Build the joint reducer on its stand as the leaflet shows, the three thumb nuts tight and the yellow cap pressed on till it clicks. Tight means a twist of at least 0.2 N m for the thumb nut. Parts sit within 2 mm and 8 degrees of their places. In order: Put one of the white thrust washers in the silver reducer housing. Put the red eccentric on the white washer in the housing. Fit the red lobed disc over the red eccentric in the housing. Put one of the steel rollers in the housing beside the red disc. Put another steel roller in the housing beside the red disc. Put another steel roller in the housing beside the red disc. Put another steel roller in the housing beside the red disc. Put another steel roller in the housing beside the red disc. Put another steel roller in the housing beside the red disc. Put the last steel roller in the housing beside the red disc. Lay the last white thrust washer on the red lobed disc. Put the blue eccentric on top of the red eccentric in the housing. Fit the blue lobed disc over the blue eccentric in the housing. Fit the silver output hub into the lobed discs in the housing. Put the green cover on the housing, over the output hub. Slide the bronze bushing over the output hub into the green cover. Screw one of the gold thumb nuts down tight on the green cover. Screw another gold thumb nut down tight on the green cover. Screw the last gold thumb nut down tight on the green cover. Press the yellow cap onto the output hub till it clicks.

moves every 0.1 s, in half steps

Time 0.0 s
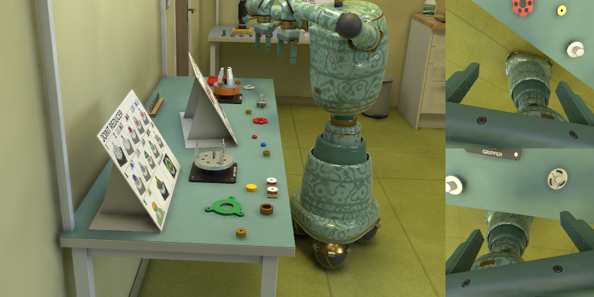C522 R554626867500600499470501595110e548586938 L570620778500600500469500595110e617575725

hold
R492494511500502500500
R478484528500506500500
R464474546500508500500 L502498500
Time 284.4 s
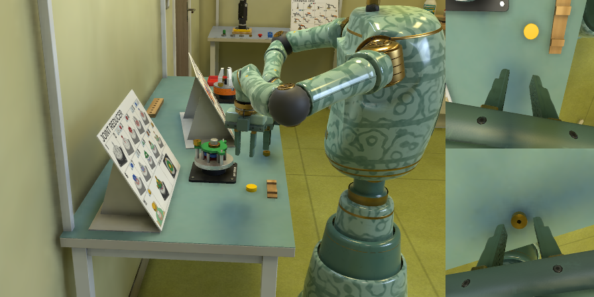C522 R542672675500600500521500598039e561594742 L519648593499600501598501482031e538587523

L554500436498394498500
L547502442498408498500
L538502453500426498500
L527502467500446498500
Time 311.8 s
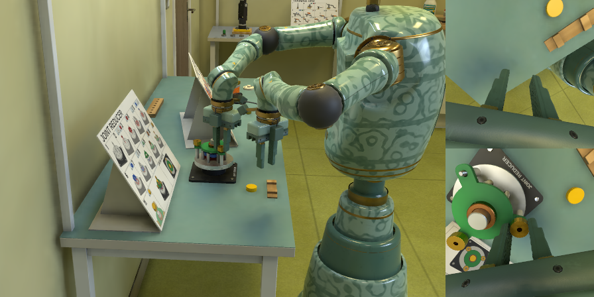C522 R502655625500600499574499433025e538581686 L532649579500600500579500561031e551583510

R502500502502622502500
R502500502502622502500e502520502
R502500502502622500500
R502500502502622500500
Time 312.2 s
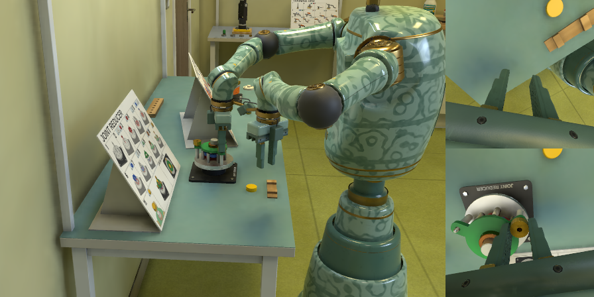C522 R502655625500600500494500400025e539585686 L532649579500600500579500561031e551583510

R502500500502620500500
R502500500502620502500
R502500500500620502500
R502500500500620500500
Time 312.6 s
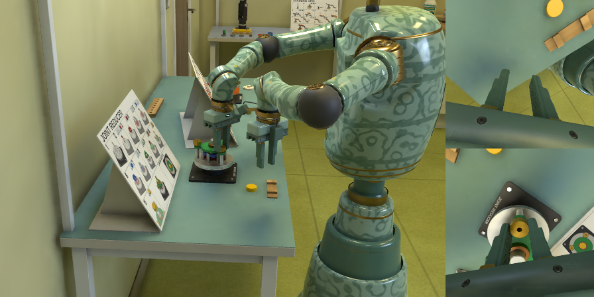C522 R502655626500600500419500441025e539588687 L532649579500600500579500561031e551583510

R502500500500620500500
R502500500500622502500e506528499
R502500498500622502500
R500500498500622502500
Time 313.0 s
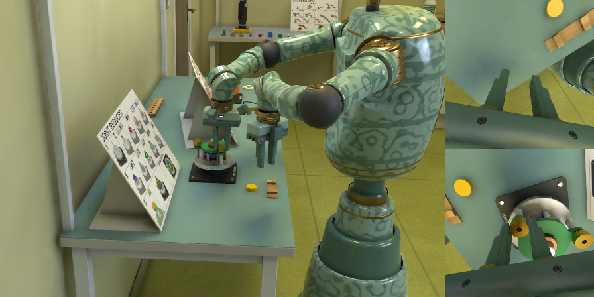C522 R502655626501600501403501526025e540593687 L532649579500600500579500561031e551583510

R500500498500620502500
R500498498500612502500
R500498498500572502500
R500498500500526502500
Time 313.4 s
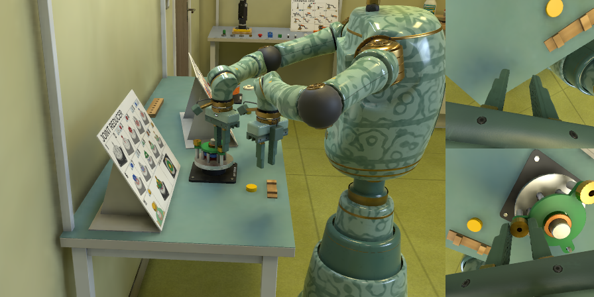C522 R502655626501600500439501579025e541597686 L532649579500600500579500561031e551583510

hold
hold
R500498500500460500510
R500498500500420500506
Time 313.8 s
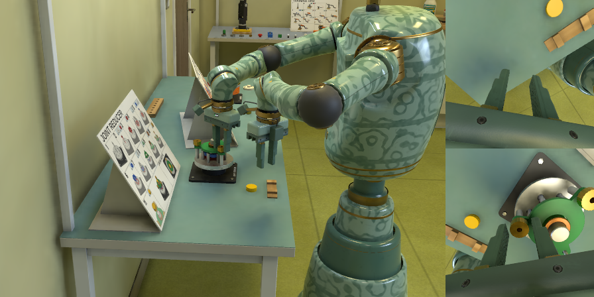C522 R502655626501600500425501566034e541597686 L532649579500600500579500561031e551583510

R500500500500396500500
R500500500500386500500
R502500500500380498500
R500498500500378498500
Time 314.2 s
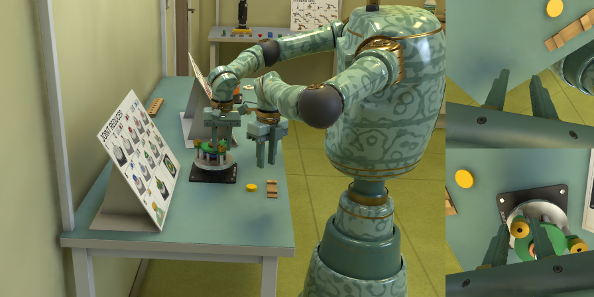C522 R502655625500600501401500488031e540592686 L532649579500600500579500561031e551583510

R500498500500380498500
R500498500500380500500
R500498500498380500500
R502498500498380498500e498488502
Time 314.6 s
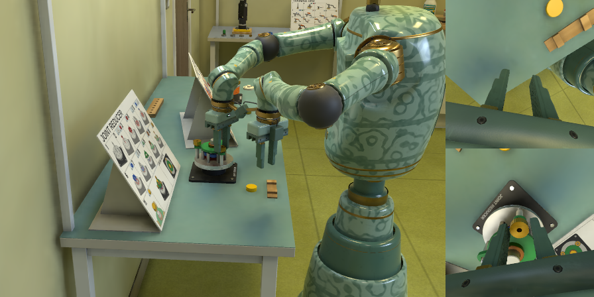C522 R502655625500600500446500416031e539587686 L532649579500600500579500561031e551583510

R502498500500380498500
R500500500500378500500
R500500500500380500500
R500498500500380498500
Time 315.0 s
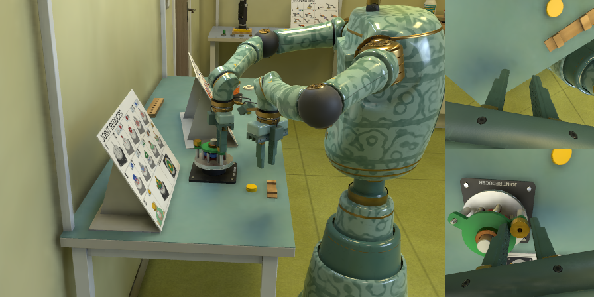C522 R502655625499600500532500405031e539584686 L532649579500600500579500561031e551583510

R500498500500378498500
R502498500500380498500
R502500498498380498500
R500498498498378500500
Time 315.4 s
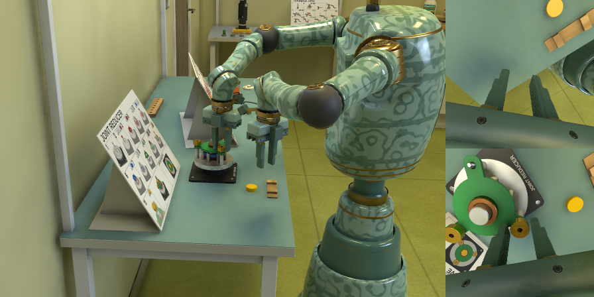C522 R502655625500600499594500465031e538581685 L532649579500600500579500561031e551583510

R502498500500378500500
R502498500500380498500
R502500500500380498500e499494496
R500500500500382498500
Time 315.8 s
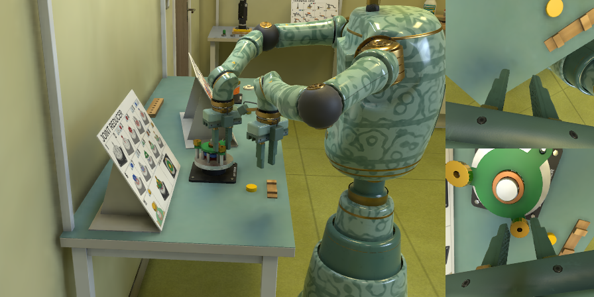C522 R502655625500600500586500551031e538578684 L532649579500600500579500561031e551583510

R500498502500380498500
R500498500500388498500
R502498500500428500500
R502500500500474500500
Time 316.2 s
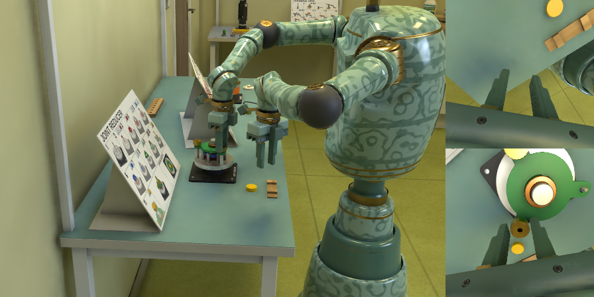C522 R502655625500600500538500592031e538576684 L532649579500600500579500561031e551583510

hold
hold
R502498500500540500469
R502498500500580500500
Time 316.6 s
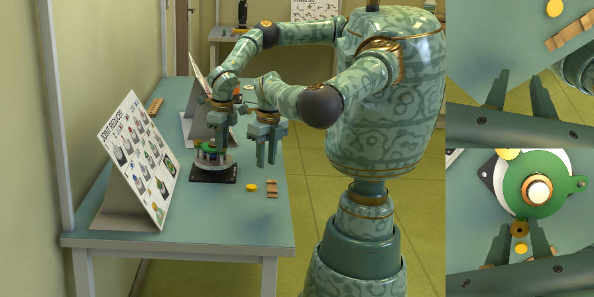C522 R502655625501600500554500584025e538577684 L532649579500600500579500561031e551583510

R500500500500604502500
R500500500500614502500
R500500500500620502500e500518508
R500500500500620502500
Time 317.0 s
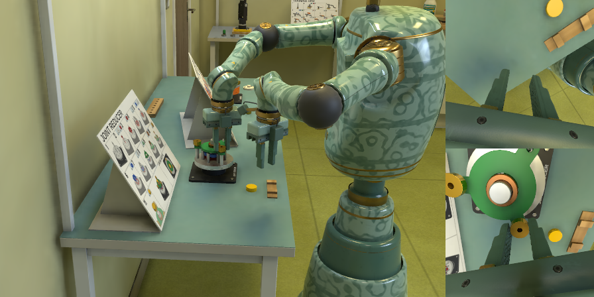C522 R502655625500600500599500516025e538579685 L532649579500600500579500561031e551583510

R500500500500620502500
R500500500500620502500
R500500500500620502500
R500500500502620502500
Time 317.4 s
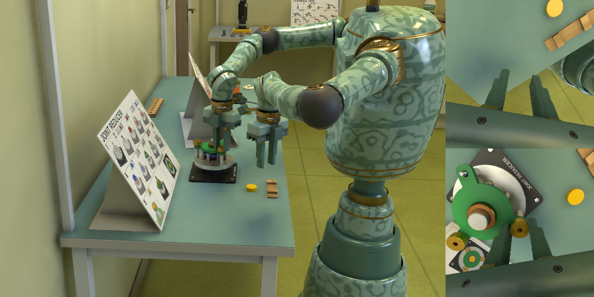C522 R502655625501600499575499434025e538582686 L532649579500600500579500561031e551583510

R500500500502620502500
R500500500502620502500
R500500500502620502500
R500500502502620502500
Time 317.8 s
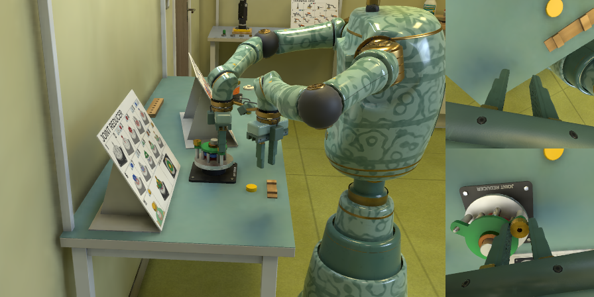C522 R502655625500600500497500400025e538584686 L532649579500600500579500561031e551583510

R502500502502618502500e504522503
R502500500502620502500
R502500500502622502500
R502500500500612500500
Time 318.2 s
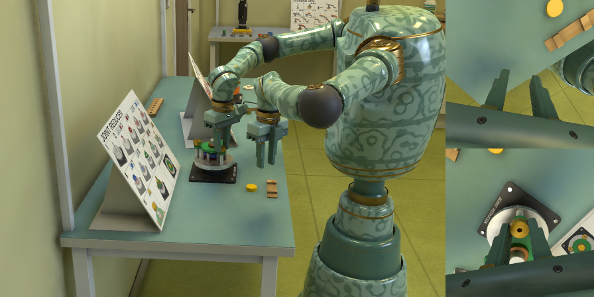C522 R502655625500600501421500439025e539589686 L532649579500600500579500561031e551583510

R502500500500570500500
R502500500500526500500
hold
hold
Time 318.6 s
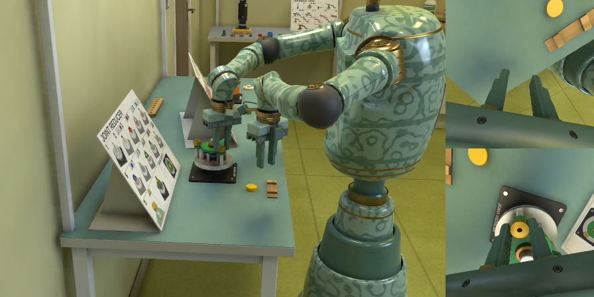C522 R502655625500600501410500456025e539590686 L532649579500600500579500561031e551583510

R502500500500512500500
R502500500500524500500
R500500502500530500500
R500500502500530500500
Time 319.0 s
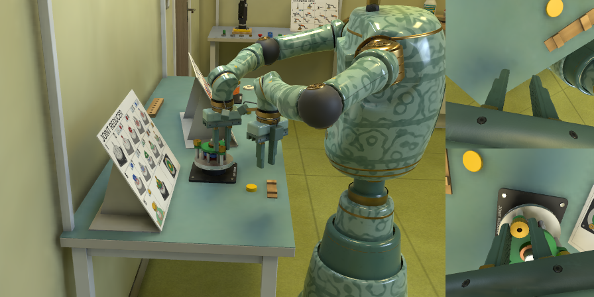C522 R502655626500600500404500472025e540591686 L532649579500600500579500561031e551583510

R502500500500520500500
hold
hold
R502500500500538500500
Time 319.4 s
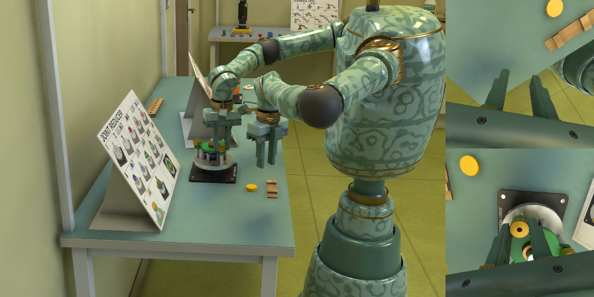C522 R502655626500600500402500480025e540591687 L532649579500600500579500561031e551583510

R502500500500578502500
R502500500500600502500
R502500500500606500500
R502500500500608500500
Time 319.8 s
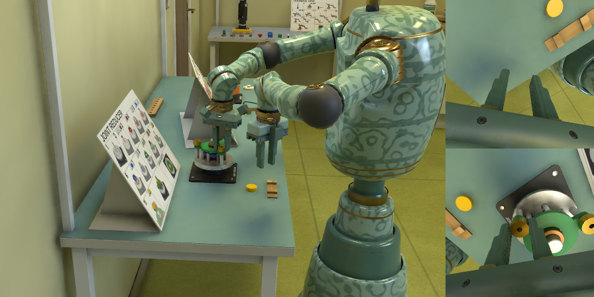C522 R502655626501600500413501550026e540594687 L532649579500600500579500561031e551583510

R500500498500600502500
R500500498500564502500
R502500500500526500500
hold
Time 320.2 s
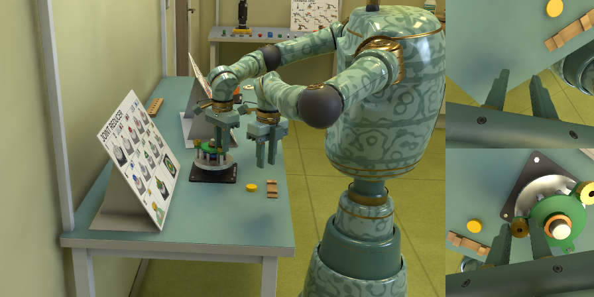C522 R502655626500600500438500578025e541597686 L532649579500600500579500561031e551583510

hold
R502500500500500500510
R502500500500500500506
hold
R500498500
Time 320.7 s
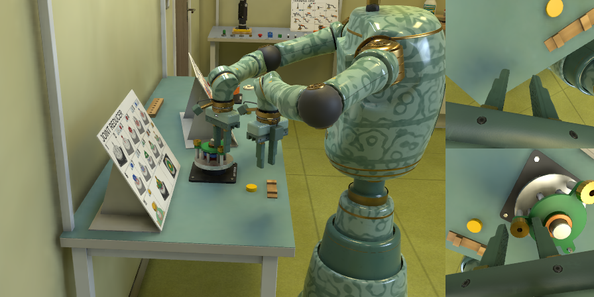C522 R502655626500600500438500578035e541597687 L532649579500600500579500561031e551583510

hold
hold
hold
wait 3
R502476500500500500504
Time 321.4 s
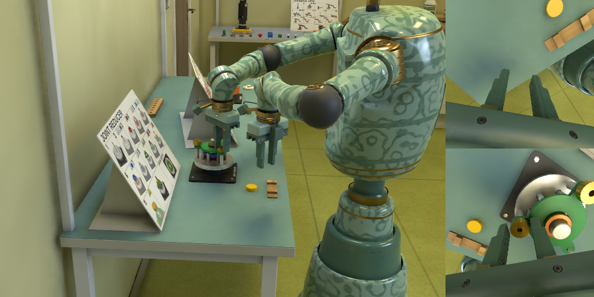C522 R502655626500600500438500578031e541597686 L532649579500600500579500561031e551583510

R503452505500496500500
R509448526500484500500
R518458551500466500500e496480560
R529478586500442498500
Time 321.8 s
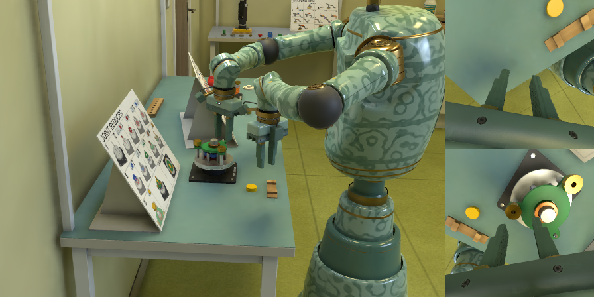C522 R504646631500600500429500570035e540592694 L532649579500600500579500561031e551583510

R538492612500420498500
R543498627500410498500
R546500632501406496500
R546500632501406496500
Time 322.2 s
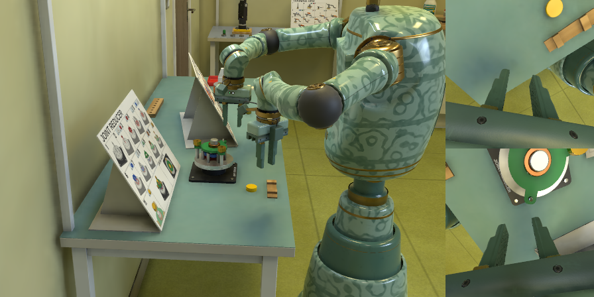C522 R512644656499600500401499515035e545588721 L532649579500600500579500561031e551583510

R545500634501404496500
R543500636500404498500
R543500638500402498500
R539500637500400498500
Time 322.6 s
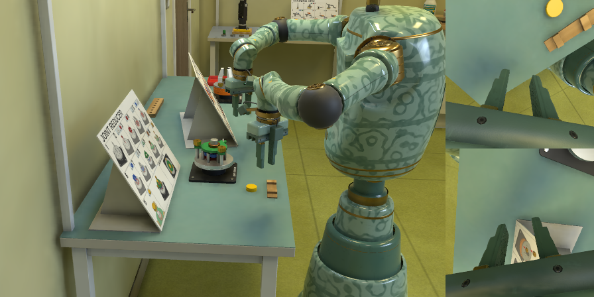C522 R521645684499600500415499447035e561581745 L532649579500600500579500561031e551583510

R537498636500398498500
R532500638501396496500
R530500639500396498500
R527504636500402498500
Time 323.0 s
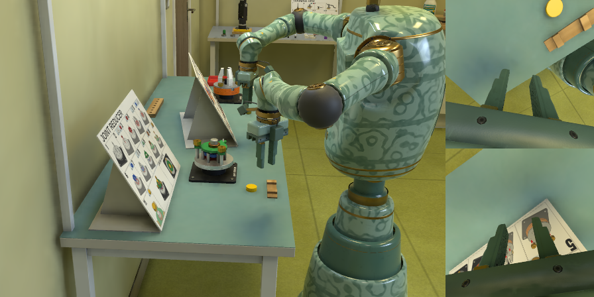C522 R527645713499600500474500403035e581575760 L532649579500600500579500561031e551583510

R524508638500404498500
R520512637500408498500
R516516638500410500500
R514522638500416500500
